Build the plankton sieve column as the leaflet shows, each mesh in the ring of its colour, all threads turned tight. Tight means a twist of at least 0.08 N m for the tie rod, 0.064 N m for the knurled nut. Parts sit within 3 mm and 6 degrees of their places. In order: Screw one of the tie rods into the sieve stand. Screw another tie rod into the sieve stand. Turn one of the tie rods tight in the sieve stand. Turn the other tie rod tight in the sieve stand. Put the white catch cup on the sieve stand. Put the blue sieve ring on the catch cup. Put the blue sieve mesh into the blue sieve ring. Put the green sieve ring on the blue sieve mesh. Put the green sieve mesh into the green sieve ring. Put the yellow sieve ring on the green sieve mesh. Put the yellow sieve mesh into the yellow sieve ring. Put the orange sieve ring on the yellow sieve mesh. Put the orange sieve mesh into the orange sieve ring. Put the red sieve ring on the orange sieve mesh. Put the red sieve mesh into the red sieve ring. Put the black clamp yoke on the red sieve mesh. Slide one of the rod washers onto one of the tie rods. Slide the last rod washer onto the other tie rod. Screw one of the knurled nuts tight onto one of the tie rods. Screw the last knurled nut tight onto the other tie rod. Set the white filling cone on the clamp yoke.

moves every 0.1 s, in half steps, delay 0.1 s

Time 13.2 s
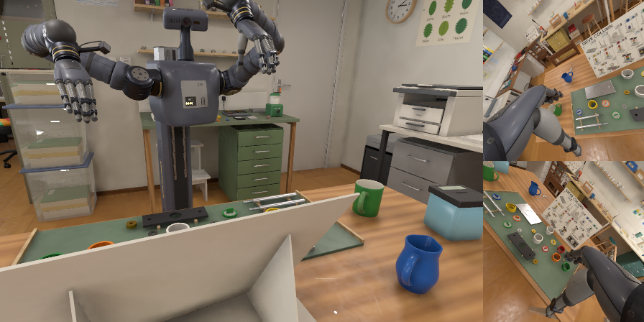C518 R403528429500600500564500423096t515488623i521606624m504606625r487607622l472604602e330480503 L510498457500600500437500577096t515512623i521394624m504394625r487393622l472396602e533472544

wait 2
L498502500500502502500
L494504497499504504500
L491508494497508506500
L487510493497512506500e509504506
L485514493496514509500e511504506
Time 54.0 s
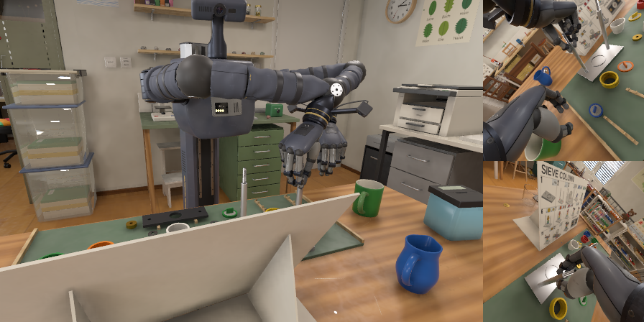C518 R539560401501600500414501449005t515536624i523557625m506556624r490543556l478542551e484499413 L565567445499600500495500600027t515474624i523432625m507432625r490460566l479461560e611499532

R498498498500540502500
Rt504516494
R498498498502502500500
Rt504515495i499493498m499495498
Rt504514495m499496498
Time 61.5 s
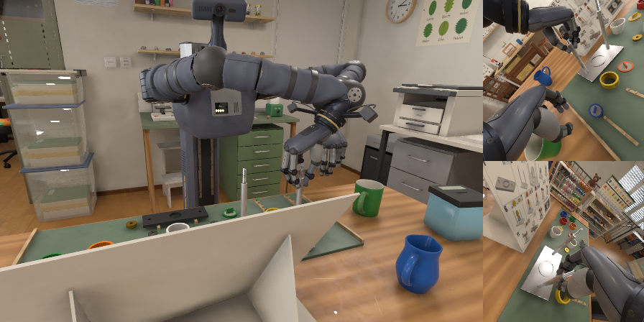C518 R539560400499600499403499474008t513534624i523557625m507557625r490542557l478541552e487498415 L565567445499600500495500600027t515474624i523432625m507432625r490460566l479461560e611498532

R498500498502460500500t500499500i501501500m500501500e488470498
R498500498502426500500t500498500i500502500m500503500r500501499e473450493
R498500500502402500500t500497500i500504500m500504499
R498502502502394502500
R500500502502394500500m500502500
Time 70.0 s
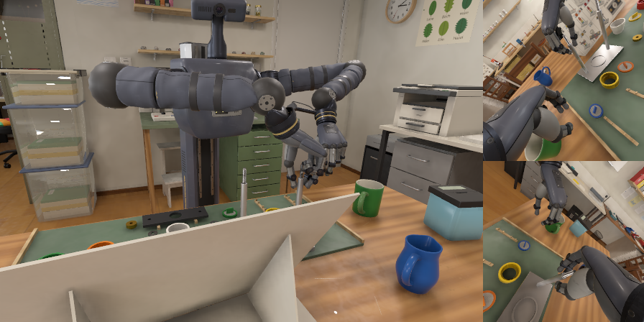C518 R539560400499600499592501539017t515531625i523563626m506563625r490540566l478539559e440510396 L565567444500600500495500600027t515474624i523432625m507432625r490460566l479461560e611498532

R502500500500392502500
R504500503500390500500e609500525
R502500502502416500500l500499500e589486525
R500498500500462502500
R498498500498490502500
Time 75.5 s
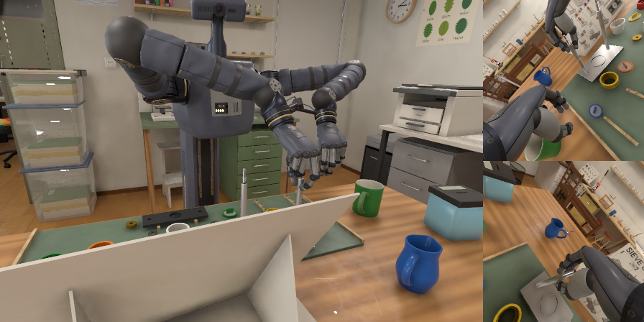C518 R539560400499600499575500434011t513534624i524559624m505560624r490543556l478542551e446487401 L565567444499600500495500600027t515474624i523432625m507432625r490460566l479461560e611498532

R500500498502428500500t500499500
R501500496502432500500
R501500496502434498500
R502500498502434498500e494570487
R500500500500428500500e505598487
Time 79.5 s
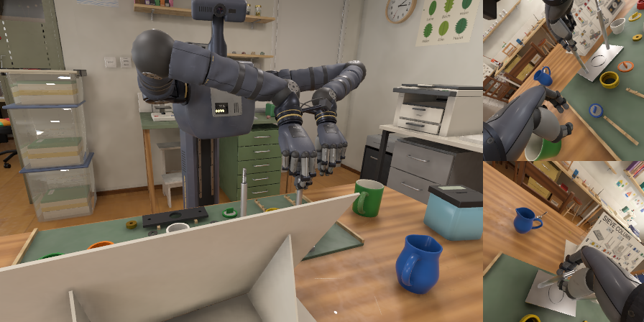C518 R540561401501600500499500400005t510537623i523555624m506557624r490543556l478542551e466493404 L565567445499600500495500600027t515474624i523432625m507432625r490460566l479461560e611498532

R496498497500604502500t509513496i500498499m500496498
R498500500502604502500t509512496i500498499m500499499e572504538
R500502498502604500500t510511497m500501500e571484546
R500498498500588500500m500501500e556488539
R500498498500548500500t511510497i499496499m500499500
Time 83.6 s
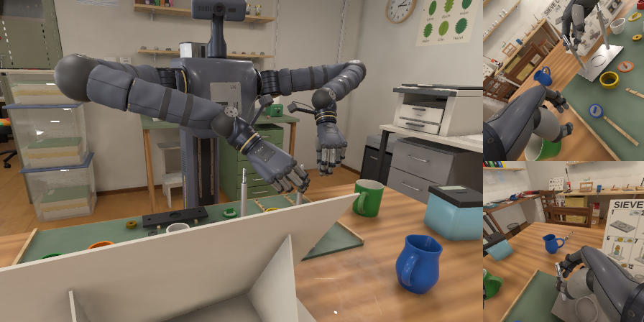C518 R538561400559576528544499410010t515532624i524558625m506557626r490540566l479539560e422505398 L565567444499600500495500600027t515474624i523432625m507432625r490460566l479461560e611498532

Rt501511497i499497499m500497498r500501499l500500499
Rt502524492i498491497m499492495r500500497l500500498
Rt503527489i498488495m499490493l501500497
Rt502521492i498490496m499490494r500500497
Rt503521492i498489496m500488494r500500497l501501497
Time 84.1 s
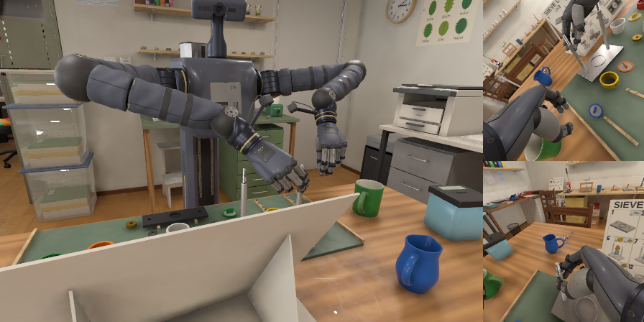C518 R538561400559576528544499410006t515536624i524557625m506556625r490540564l479539557e422505398 L565567445499600500495500600027t515474624i523432625m507432625r490460566l479461560e611498532

R502500498502498500500r500500497
R502500500504510501500r500500497l500500498
R501500506502540500500t503525490i497488495m498487493r500500497l500500498e527514495
R500500510500566500500t503528488i496487494m498485492l500500498
R500500510500578500500t505530486i496485494m498483491r500501498l500501498e589518492
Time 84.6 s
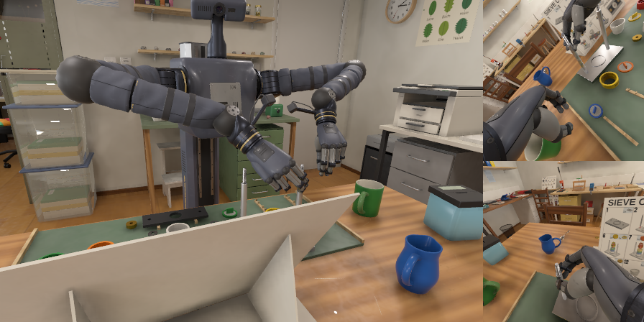C518 R538561400563575517525501403006t513536624i524557625m506556626r490540559l479540553e427507397 L565567444500600500495500600027t515474624i523432625m507432625r490460566l479461560e611498532

R502500509500580500500t507529487 Le498498498
R504500509498578500500t508528487i497484493m496482490r500501499l500501499e620538502
R505500507498566500500r500501499l500501499e600548509
R504500503500536500500t511528488
R502500500498512500500t512527488m494481489r499501499l500501499
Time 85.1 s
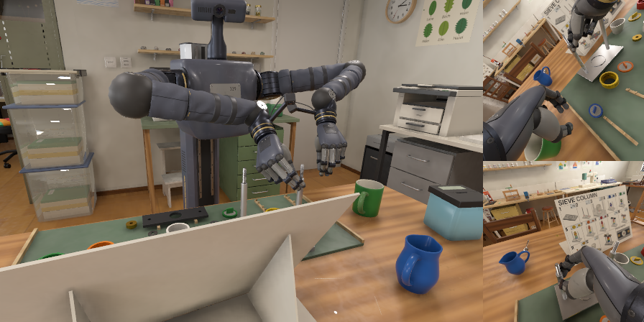C518 R538561401560576475461500408004t510538622i524557625m510557626r490541557l478541551e452514398 L565567445499600500495500600027t515474624i523432625m507432625r490460566l479461560e611498532

Rm494480488r499501499
hold
Rt508516494i498490496m496486493
Rt501503499i500498499m500498499
R503500496t500499500i500501500m502502500
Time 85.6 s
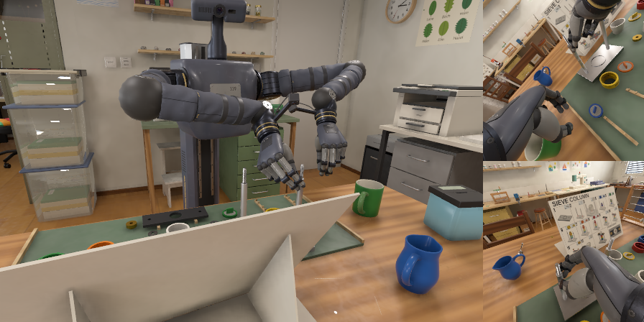C518 R538561401560575473459500409005t510538623i525557626m509557626r490542556l478542551e452514398 L565567445499600500495500600027t515474624i523432625m507432625r490460566l479461560e611498532

Rt500498500i499502500m502503500
Rt501497500i500504500m502504500
R502502498t502494501i500506500m501508500r500500502l500499501
Rt505493501m499506500l501498503
Rt505494502i499503500m497502500r500499505l501498506
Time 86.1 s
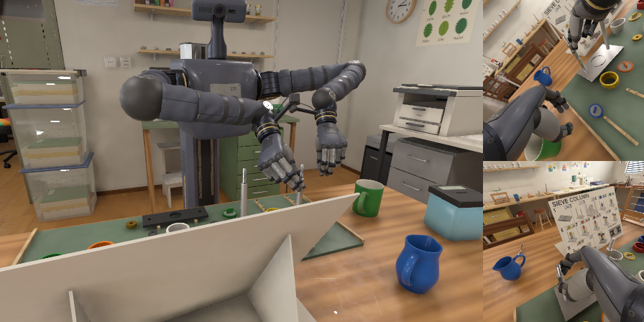C518 R538561400560575473459500409019t511531623i525564626m511566626r490542558l478541552e453514398 L565567444499600500495500600027t515474624i523432625m507432625r490460566l479461560e611498532

Rt503499501l500500504
Ri499500500m497499500r501497504l500500502
R498500500502488500500r500498503l500500502
R497500495502458500500r500500502
R496500489500434500500m499499499r500500502e392484490
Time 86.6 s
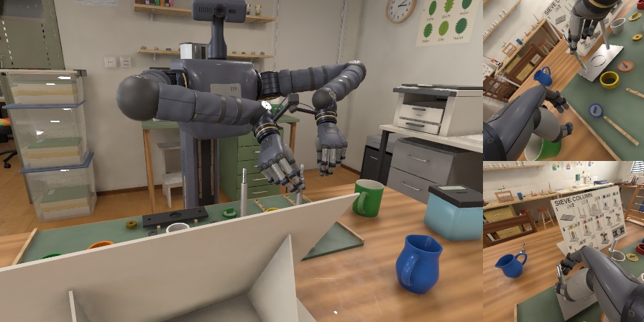C518 R539561401563576482473500404020t514529624i523565626m507565626r490539564l478540557e446514397 L565567445499600500495500600027t515474624i523432625m507432625r490460566l479461560e611498532

R496498489500424500500r500501502l500500501e386484499
R500500492500420500500e393486504
R501500492500420500500r500501501l500500501e415478510 Le500494500
R501498494500434498500e443472510
R499496496500466498500
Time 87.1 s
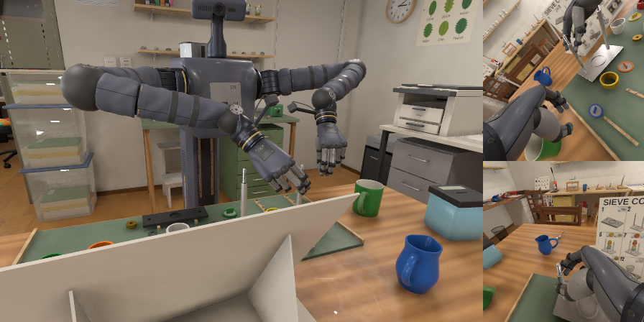C518 R538562400559576527541501409020t514529624i523564626m506564625r490540566l478540559e422508398 L565568445499600500495500600027t515474624i523432625m507432625r490460566l479461560e611498532

R498496498500490498500l501499501
hold
hold
R500500498
hold
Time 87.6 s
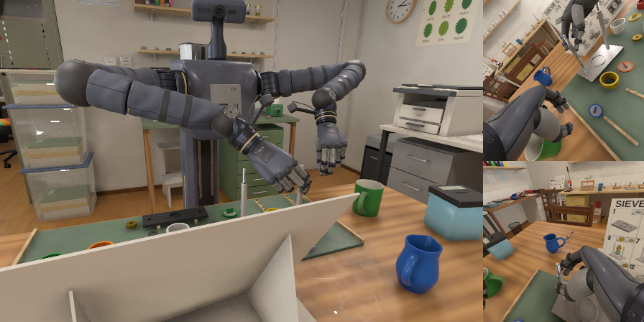C518 R538561400559575530545500411020t514529624i523564626m506564625r490540566l479539560e421507398 L565567444499600500495500600027t515474624i523432625m507432625r490460566l479461560e611498532

Rt501505500i500494500m500496500
hold
Rt500505500i500494499m500496500
Rt500499500i500494500m500496501
Rt500499500i500495500m500496500
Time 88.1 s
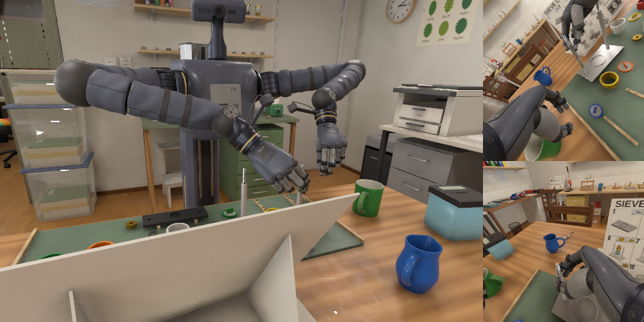C518 R538561400559575530545500411011t515533625i524558626m506559625r490540566l479539560e421507398 L565567445499600500495500600027t515474624i523432625m507432625r490460566l479461560e611498532

Ri500500499m500495500
Ri500501499m500494500
R500500502t500502500i500499500m500499500
Rt501513496i499492498m500496497r500500499l500500499
Rt503524491i497486496m500490494r500500497l500500497
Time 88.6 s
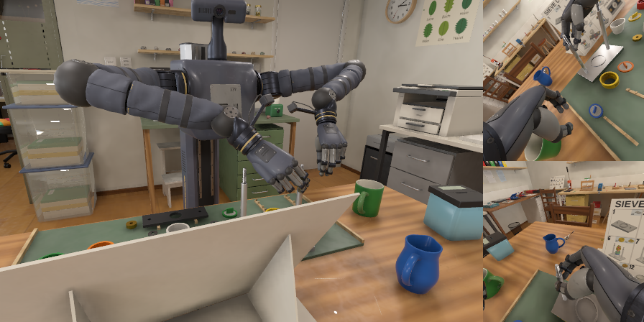C518 R538561400559575530545500411008t515533625i524557626m506556626r490540566l479539559e421507398 L565567444499600500495500600027t515474624i523432625m507432625r490460566l479461560e611498532

Rt503530487i496484493m499486492
Rt502522491i497488495m499489494r500500497l501501497
Ri498488495r500500497
Rt503522492r500500497l501501498
R500502502500514500500r500500497l500500498
R499502506500544500500
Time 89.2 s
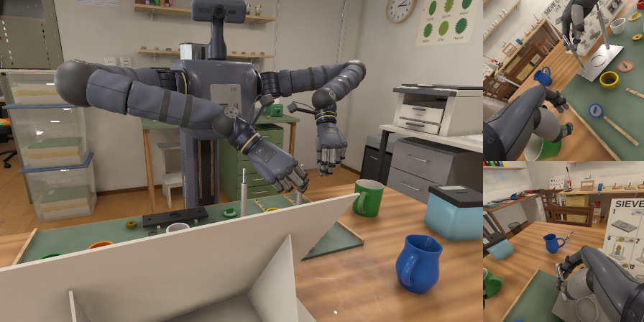C518 R538561400559575529543500410006t514534624i524555626m506555625r490540560l479540555e421508398 L565567444499600500495500600027t515474624i523432625m507432625r490460566l479461560e611498532

R499502508500568500500t503523491i497487495m499488494r500501497l500500498e557526490 Le502500500
R500502510500576500500t505526489i497486494m499486492l500501498e588516488
R502502511500578500500t506528488i496484493m499484491e611520496
R502502509500578500500t508528487i496483492m498483490r499501499l500501499e621522505
R503500507498566500500t509527488i495483492m495481489l500501499e606514510
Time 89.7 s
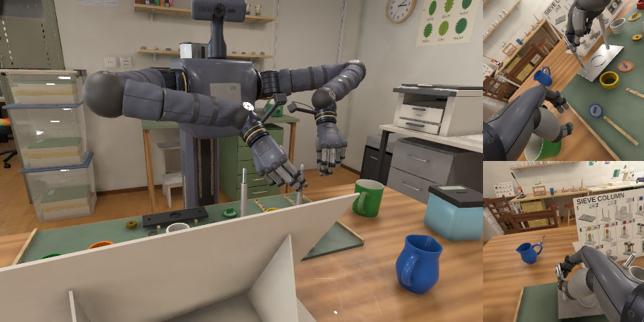C518 R538561401565575493488500401005t511537623i525556626m509557626r491541557l479541552e438513396 L565567445499600500495500600027t515474624i523432625m507432625r490460566l479461560e611498532

R502500502498538500500r499501499
hold
Rt513525490i496482492m496480489r500501499
hold
Rt508516494i499488495m497488494
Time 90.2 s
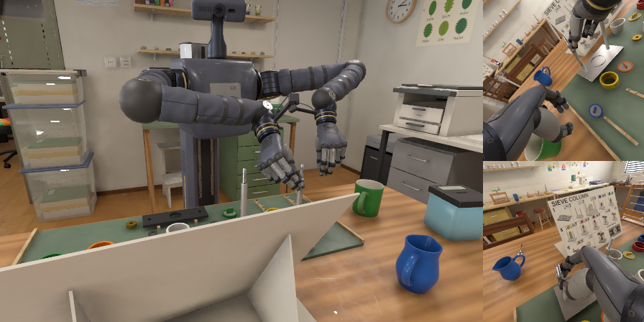C518 R538561401560575473459500409005t510537623i521557626m508556625r490542556l478542551e452515398 L565567444500600500495500600027t515474624i523432625m507432625r490460566l479461560e611498532

Rt501504499i501497499m500499499
R502500498t500500499i501501500m501502500r500499500
Rt500498500i500502500m502504500
R498500502t500497500i500503500m502504500
R486496508t502494501i500508500m501508500r500500502l500499501
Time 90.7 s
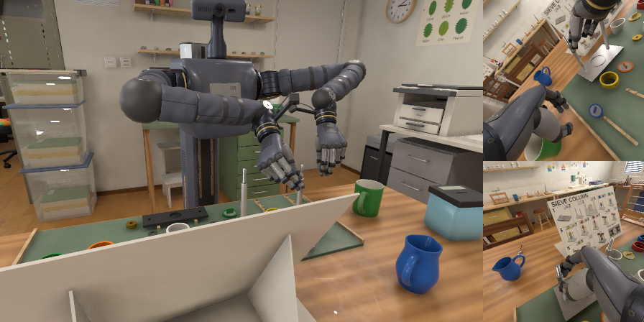C518 R538561401560575472458500409011t509534623i522560626m509560625r490542556l478542551e452515398 L565567444499600500495500600027t515474624i523432625m507432625r490460566l479461560e611498532

R472488509502502502500t504491501i500510500m500508500r500499504
R461470503506504511500t504494501i501506499m498506500r500501505l501498505
R454456493510508520500t503497501m498502500r500499506l500499503
R454446483514512525500m498500500l501498503e480456498
R455442477515512529500r500499503l501498503e482442501
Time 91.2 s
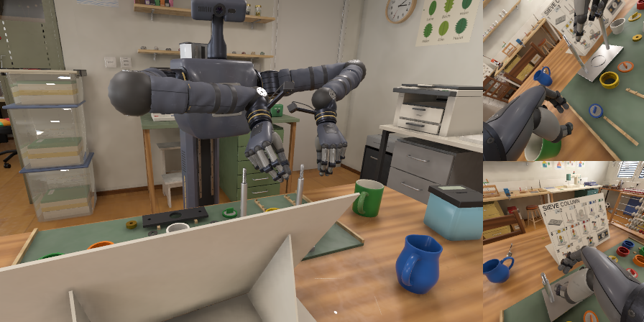C518 R527552400548584475453500412027t514526624i523568625m507568625r490540563l478539555e447509397 L565567444499600500495500600027t515474624i523432625m507432625r490460566l479461560e611498532

R456440473516512532500t501500500r500500502l501499503e481424505
R456440473519512530500r500500502e482416511
R454442473519514530500e483416515
R452454473519514530500l500501501e484428517
R451482470521514528500e484442517
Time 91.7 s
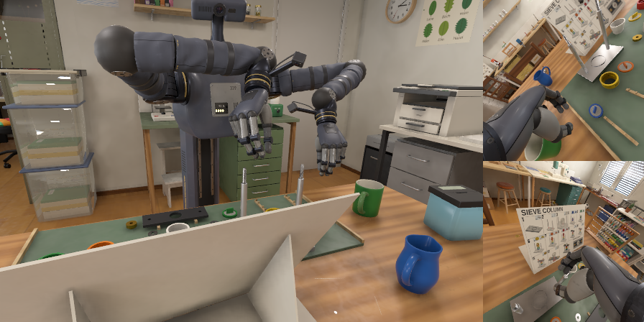C518 R513537393519597486443500418026t515526624i523568625m507568625r490540566l479539559e442488400 L565567445499600500495500600027t515474624i523432625m507432625r490460566l479461560e611498532

R457516471521512526500e495458515
R475552481518510524500l500500501e520470512
R493574493515508519500e539478511
R500578498e534498504
R500566500
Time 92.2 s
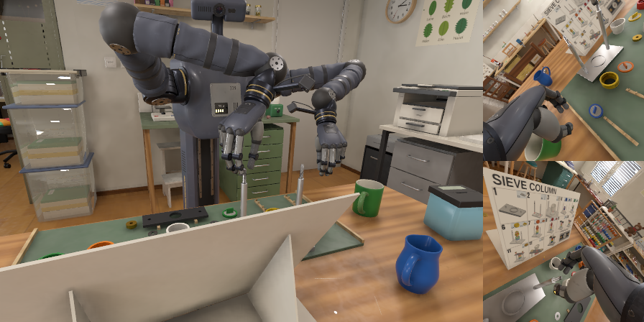C518 R506551389500600500436500423026t515526624i523568625m507568625r490540566l479539560e446481403 L565567445499600500495500600027t515474624i523432625m507432625r490460566l479461560e611498532

R498548500
R498532500
R500518500
R502510502
hold
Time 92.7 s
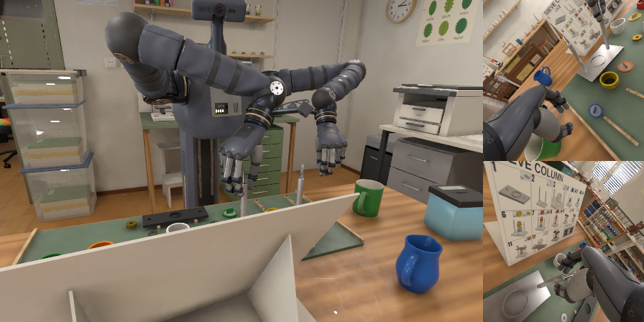C518 R506560389500600500436500423026t515526624i523568625m507568625r490540566l479539560e447485402 L565567444499600500495500600027t515474624i523432625m507432625r490460566l479461560e611498532

hold
R500500500500488500500t500502500i500498500m500497500
R500500500500470500500t500505500i500496500m500495500
R498498500500440500500t500504500i500496500e455488500
R498498500500414500500t501507498i500497499m499496498r500500499l500500499
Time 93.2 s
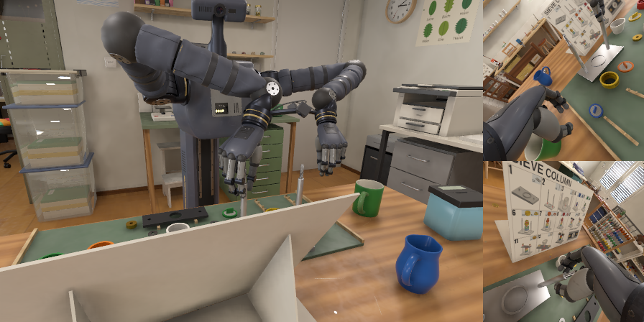C518 R506560389500600500457500410019t515530624i523564625m507563625r490540566l479539560e442484401 L565567444499600500495500600027t515474624i523432625m507432625r490460566l479461560e611498532

R498500500500404500500t500501500i500498500m499500500r499500500l501500500
R498500500500400500500t500506498i500497499m500497499r500500499l500500499e404508504
R500500500500400498500t501512496i499494498m500493498r500500497l500500497
R500500500500402498500t501515495i499493498m500492497l501500497e404520512
R498498498498406498500t499496502i501503502m500504502r500500502l500500501
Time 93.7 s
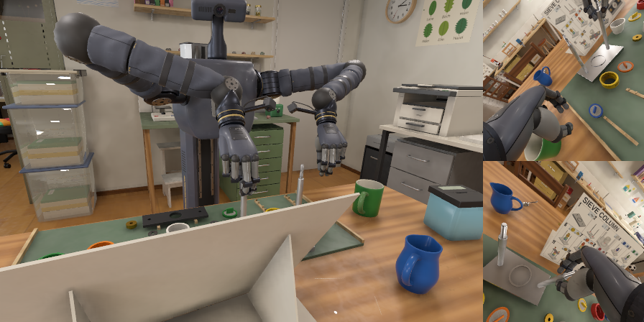C518 R506560390499600501548501412007t517536622i523558623m506558624r490540563l479539557e418487403 L565567445499600500495500600027t515474624i523432625m507432625r490460566l479461560e611498532

R498498498498410498500t498493502m500506502r500500502l500500502
R500498498500420498500t497493502i501505501m500506502r500500502e457512512
R500500498500428500500t499497501i500501500m500502500l500500501
R500500498500434498500t500501500
R500498498500434498500m500499500e485544495
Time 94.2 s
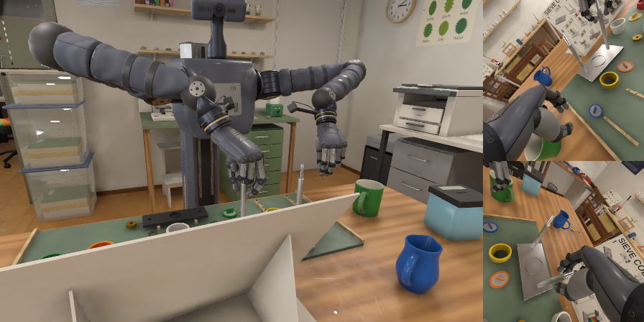C518 R506560389500600500595500468019t515530625i524563625m506564625r490540566l478539559e406491405 L565567445499600500495500600027t515474624i523432625m507432625r490460566l479461560e611498532

R500498498500434500500e492564488
R498502498500434500500
R498502498500426500500
R500500500500418500500
R502500502500412500500
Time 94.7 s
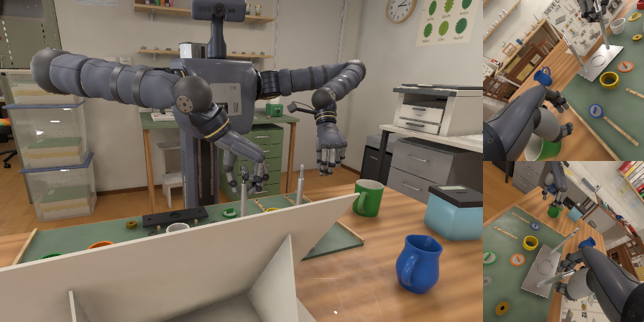C518 R506560389500600500593500536017t515531625i524563625m506563626r490540566l478539559e410503401 L565567445499600500495500600027t515474624i523432625m507432625r490460566l479461560e611498532

R502500500500406500500
R500500500500402500500e588512478
R500500500500400500500
R502500500500400500500e600502488
R500502500500400502500
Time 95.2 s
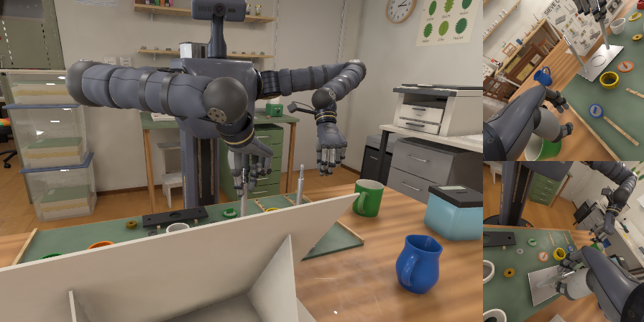C518 R506560389501600501527499596017t515531625i524563625m506563626r490540566l478539559e433507396 L565567444500600500495500600027t515474624i523432625m507432625r490460566l479461560e611498532

R500500500498400502500e591496501
R500500500498400502500
R500500500496400501500e573464512
R500502500496400501500e562448516
R498496498497418504500
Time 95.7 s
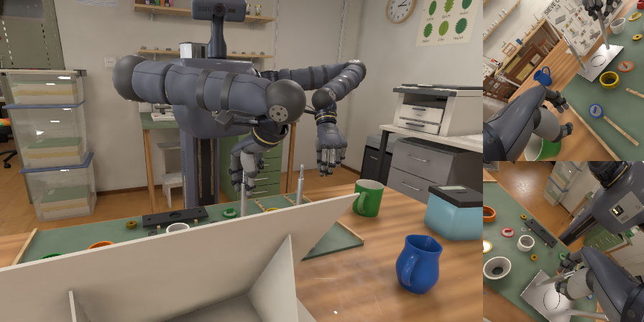C518 R506560389501600501444500583017t515531625i524563625m506563626r490540566l478539559e450504398 L565567444499600500495500600027t515474624i523432625m507432625r490460566l479461560e611498532

R498498498498460502500
R498500498498490500500
hold
R500500500
Rt500505500i500495500m500494500
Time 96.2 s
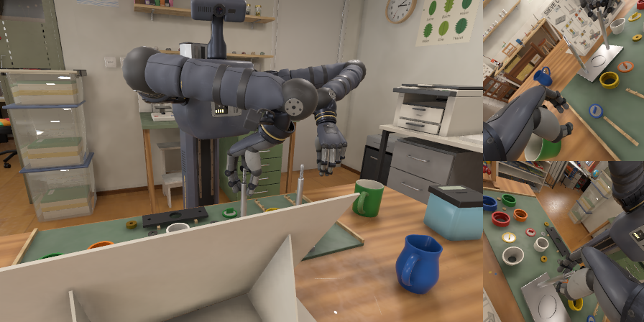C518 R506560389500600500423500564017t515531625i524563625m506563626r490540566l478539559e455500399 L565567444499600500495500600027t515474624i523432625m507432625r490460566l479461560e611498532

R500502500500502502500
R498502498500504502500t500504499i500498499m500498499
R498500498500506500500t501511496i499495498m500496497r500501498l501500498
R500500500500508500500t502513496i499494498m500494497r500500497
R500500500500514500500t502514495i499493498m500492497r500500497l501501497
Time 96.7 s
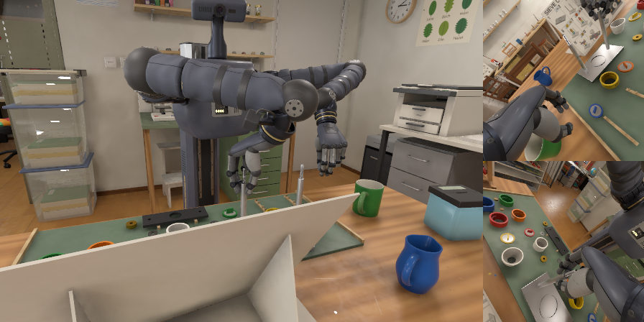C518 R506560389500600500426500568006t515536624i524557624m506559625r490540564l479539558e456501399 L565567444499600500495500600027t515474624i523432625m507432625r490460566l479461560e611498532

R498500502500538500500t502515495r500500497e486496497
R498500500500574500500t502514495r500500497l501500498
R498500500500598500500m499493497r500500497l500500498
R498500500498606500500r500500497l500500498e425504490
R498500500498608498500t502515495m499492496l500500498
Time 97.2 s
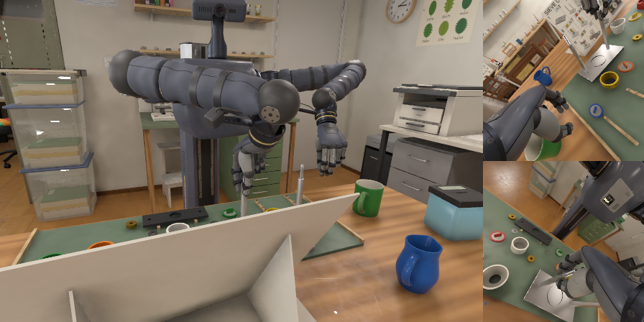C518 R506560389499600499488501599005t515537624i524556625m506558625r490540560l479540554e444502397 L565567444499600500495500600027t515474624i523432625m507432625r490460566l479461560e611498532

R500498500500610498500i498494498r500501497l500501498e400496499
R500498500500610498500t502514495l500501498
R500500500498608498500t502513495m500493497e397484515
R500498500498606498500t501512496i499494498r500501499l500501499
R502498500500602498500m500494498e422474524
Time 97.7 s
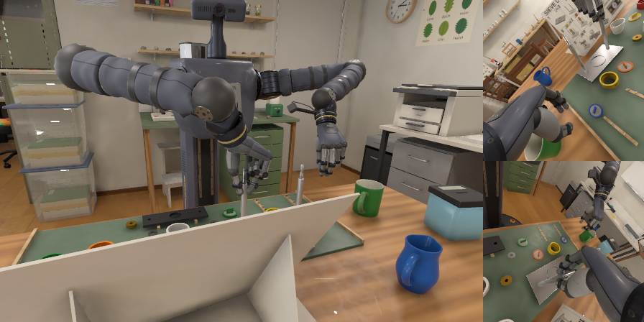C518 R506560389498600499573502569005t516537624i524557625m506558625r490541557l478541552e422500398 L565567444499600500495500600027t515474624i523432625m507432625r490460566l479461560e611498532

R502498498500596498500r499502499
R502498498498582498500t501511496i498495498
R502500498498568498500m500495497e480456519
R502500498500564500500t500510497i499496498m500496498
R501498496500562500500
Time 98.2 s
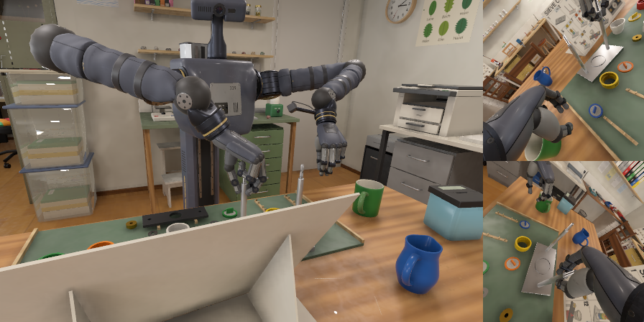C518 R506560389499600500599501490006t516536624i523557625m507557625r490543556l478542551e408487405 L565567445499600500495500600027t515474624i523432625m507432625r490460566l479461560e611498532

R500498498498558500500t500512496i499495498m499495498e506468509
R500500498498556500500t500513496e506500499
R500500498500560500500i499494498e506520491
R501500496500572500500t501513495e513532484
R503500496498584500500e529538477
